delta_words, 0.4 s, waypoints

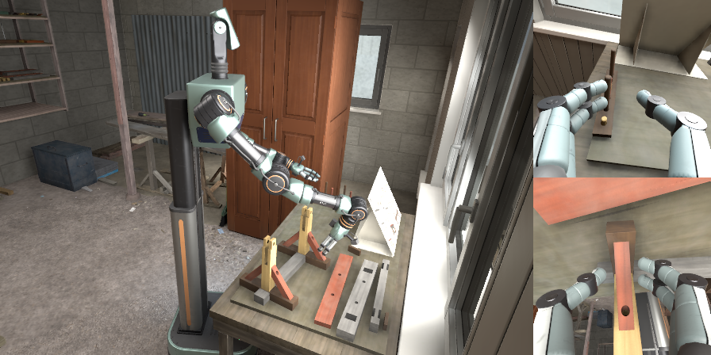R 261 809 1160, -37 90 23, -55 -2 -83, 38, tips 0 -28 145, 12 27 147, -12 27 146. L 294 766 1756, 87 34 -36, -35 -10 -93, 35, tips 0 27 145, 12 -26 146, -12 -26 146. Base. Camera 915, 1 40 92, 100 -3 0

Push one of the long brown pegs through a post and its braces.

R right 0 open 1t500499500i500501500m500501500 L right 2 down 20 away 23 tipaway 2 tipright 9 open 1t500500500i500500501m500500500 B500500500
